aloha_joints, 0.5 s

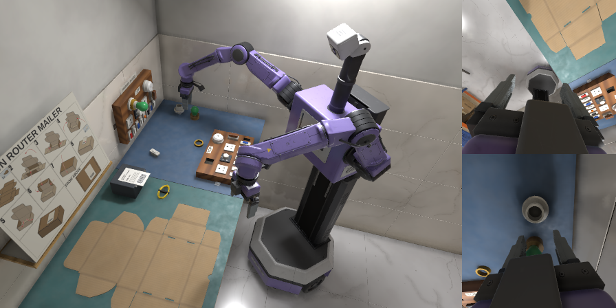R joints 141 53 -32 65 4 -64 9, 370 -714 67, 1 0 -100, -67 -74 -1, 57. L joints 148 2 19 80 12 -83 44, 554 141 273, 0 0 -100, 0 -100 0, 94. Torso joints 723. Base. Camera 991 684 1162, -41 -60 -69, -86 50 7
[2.585, 0.027, 0.332, 1.403, 0.208, -1.445, 0.760, 1.00, 2.459, 0.931, -0.552, 1.129, 0.062, -1.111, 0.153, 0.60, 0.723, 0.000, 0.000, 0.000]

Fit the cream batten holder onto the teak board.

[2.583, 0.026, 0.332, 1.401, 0.208, -1.447, 0.760, 1.00, 2.231, 0.983, -0.358, 0.869, 0.125, -1.256, 0.183, 0.60, 0.723, 0.000, 0.000, 0.000]
